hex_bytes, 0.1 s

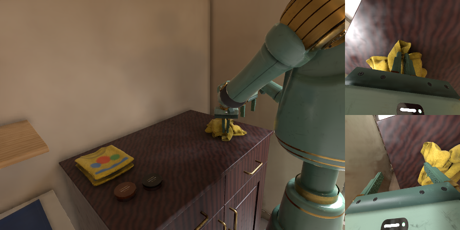R 398 392 1040, 0 100 0, -72 0 -69, 110. L 244 439 916, 0 100 0, -97 0 24, 8. Base. Camera 487, -2 35 94, 100 6 0

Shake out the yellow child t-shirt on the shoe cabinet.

800800800800800800000800800800800800800F1A800800800
